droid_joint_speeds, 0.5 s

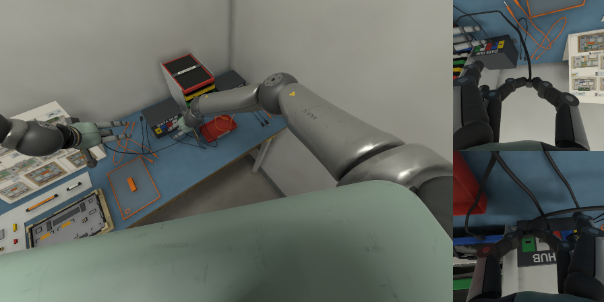R joints 77 -1 -119 59 -29 -17 33, 677 105 62, 49 29 -82, -47 88 4, 8, tips 0 -15 142, 23 77 145, 0 11 144, -23 78 145. L joints 116 79 -125 131 -55 -32 49, 522 359 274, 60 3 -80, -10 99 -3, 5, tips 0 14 143, 23 -78 145, 0 -9 143, -23 -78 145. Torso joints 887. Base. Camera 120 -10 755, 47 -9 -88, -19 -98 0

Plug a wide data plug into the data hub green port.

[0.00, -0.04, 0.01, -0.08, 0.00, 0.01, -0.01, 1.00, 0.000, 0.000, 0.000, 0.000, 0.000, 0.000, 0.000, 0.000, 0.000, 0.000, 0.000, 0.000, 0.00, 0.00, 0.00, 0.00, 0.00, 0.00, 0.00, 1.00, 0.000, 0.000, 0.000, 0.000, 0.000, 0.000, 0.000, 0.000, 0.000, 0.000, 0.000, 0.000, 0.000, 0.000, 0.000, 0.000]
